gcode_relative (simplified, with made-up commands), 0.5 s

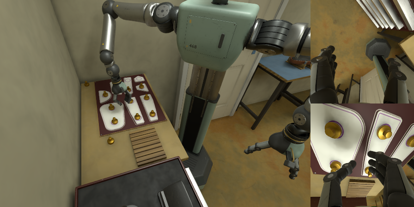R 261 -421 940, -2 18 -98, -92 37 9, 29, tips 0 -24 144, 23 22 146, 0 23 147, -23 23 146. L 380 381 1115, -1 0 -100, 0 -100 0, 126, tips 0 76 145, 23 -74 147, 0 -74 147, -23 -74 147. Base. Camera 866 166 1676, -64 -36 -67, -51 86 2

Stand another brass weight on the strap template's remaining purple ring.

T1 G91 G1 X122.5 Y39.6 Z-1.1 A1.1 B-0.6 C6.1 S29.7
T2 G91 G1 X-0.2 Y-0.3 Z0.2
